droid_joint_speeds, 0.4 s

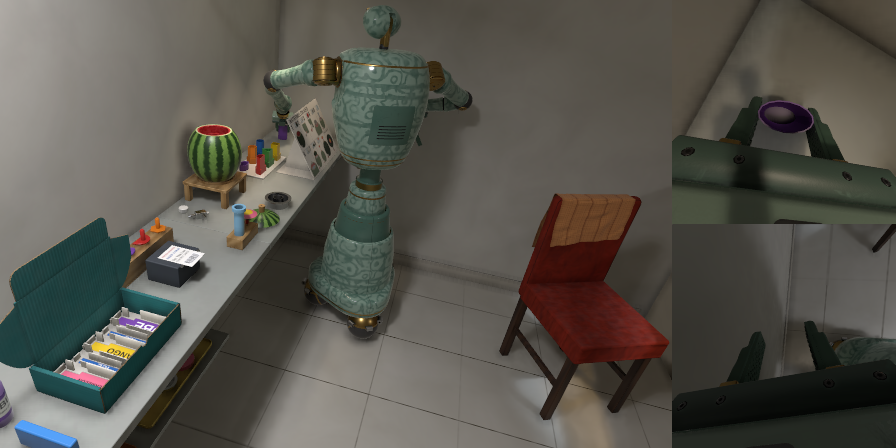R joints 45 60 -75 120 96 -135 35, 305 -375 104, -12 -50 -86, -97 25 -1, 48. L joints 74 38 -107 63 79 -31 -146, 623 304 58, 50 -12 -86, -25 -97 -1, 51. Torso joints 380. Base. Camera -1792 732 888, 82 -27 -50, -26 -96 10

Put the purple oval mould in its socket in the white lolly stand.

[0.00, 0.00, 0.00, 0.00, 0.00, 0.00, 0.00, 0.56, 0.29, 0.16, -0.06, 0.46, -0.22, -0.36, 0.69, 0.62, 0.000, 0.000, 0.000, 0.000]
